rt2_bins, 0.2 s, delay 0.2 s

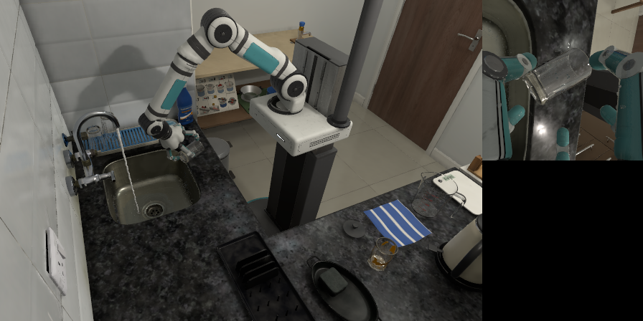R 446 -162 935, -56 -27 -78, -63 75 19, 104, tips 0 -60 147, 58 -19 146, 35 49 146, -35 49 147, -58 -19 147. Base. Camera 797 886 1804, -39 -64 -66, -87 49 5

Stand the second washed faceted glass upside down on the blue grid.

0 122 123 109 126 135 125 88 128 128 128 128 128 128 128 128 128 128 128 128 128 128 128 128 128 128
